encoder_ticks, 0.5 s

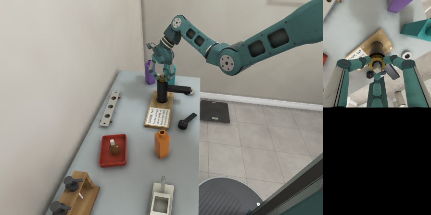R joints 8 33 68 36 -84 114, 592 -4 171, 0 0 -100, -51 -86 0, 34, tips 0 -26 151, 22 13 151, -22 13 151. Torso joints 820. Base. Camera 90 520 713, 48 -50 -72, -71 -70 1
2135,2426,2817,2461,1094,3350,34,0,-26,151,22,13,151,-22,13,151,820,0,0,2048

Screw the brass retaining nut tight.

2076,2345,2955,2161,1287,3926,36,0,-27,151,23,14,151,-23,13,151,820,0,0,2048
